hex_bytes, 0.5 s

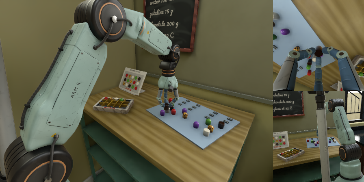R 142 338 632, 1 100 0, -84 1 54, 22, tips 0 -18 146, 17 10 147, -16 10 146. Base. Camera 454, -1 39 92, 100 3 0

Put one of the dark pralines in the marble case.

6D1DE27F3800800800F37800800800800800800800800800800800800
